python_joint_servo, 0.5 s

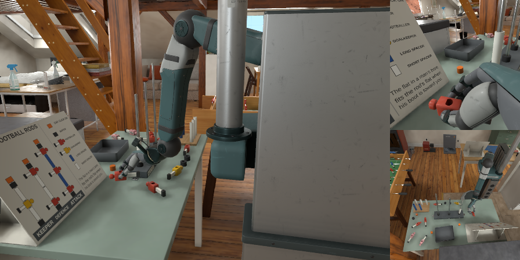R joints -68 66 106 -48 60, 254 577 65, -29 66 -70, 91 41 0, 17, tips 15 30 124, 22 62 125, 4 63 125. Torso joints 696. Base. Camera -611 123 504, 94 20 -28, 21 -98 0
arm.servo_j([-1.186, 1.149, 1.842, -0.835, 1.040])
arm.gripper.move(0.017)
arm.move_thumb(0.015, 0.030, 0.124)
arm.move_index(0.022, 0.062, 0.125)
arm.move_middle(0.004, 0.063, 0.125)
torso.move(0.696)
base.move(0.000, 0.000, 0.000)

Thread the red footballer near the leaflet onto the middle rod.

arm.servo_j([-1.070, 0.855, 2.051, -0.750, 1.040])
arm.gripper.move(0.003)
arm.move_thumb(0.017, 0.042, 0.121)
arm.move_index(0.021, 0.054, 0.123)
arm.move_middle(0.004, 0.058, 0.124)
